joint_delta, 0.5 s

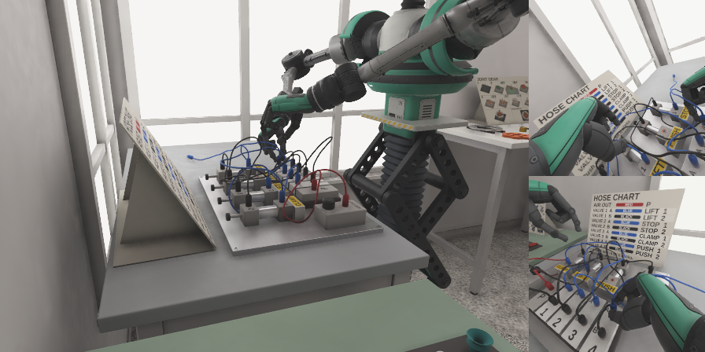R joints 67 56 -98 119 -148 26 -87, 406 -21 85, -12 61 -78, 98 19 -1, 1, tips 15 36 125, 16 60 126, 7 45 63, -10 43 56, -22 42 51. L joints -52 118 29 121 -17 -9 123, 482 149 189, 26 -35 -90, -78 47 -41, 14, tips 15 -26 124, 15 -68 125, 7 -43 74, -10 -40 66, -22 -39 60. Torso joints 350. Base. Camera 752 954 365, -28 -91 -31, -96 29 0

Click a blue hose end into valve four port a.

R495497501494495497501499t501510497i502488496m500500501r500500500l500500500 L500500500500500500500499t500500500i499500500m500500500r500500500l500500500 B500500500
